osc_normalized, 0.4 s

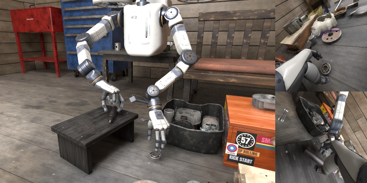R 448 17 186, 16 12 -98, -39 92 5, 44, tips 15 17 125, 24 76 125, 6 76 125, -10 40 66, -22 39 59. L 462 227 68, 9 -9 -99, -70 -71 0, 71, tips 15 -6 125, 23 -91 126, 6 -93 126, -10 -40 65, -21 -39 59. Camera 1115 432 497, -88 -38 -28, -40 92 0

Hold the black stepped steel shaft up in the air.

[0.002, -0.001, -0.099, -0.009, 0.033, 0.001, 0.09, 0.000, 0.000, 0.000, 0.000, 0.000, 0.000, 0.000, 0.000, 0.000, 0.000, 0.000, 0.000, 0.000, 0.000, 0.000, 0.000, 0.000, 0.000, 0.000, 0.000, 0.000, -0.45, 0.000, 0.091, -0.005, 0.009, -0.027, -0.001, 0.000, -0.016, 0.001, 0.000, 0.000, 0.014, -0.001, 0.008, 0.013]
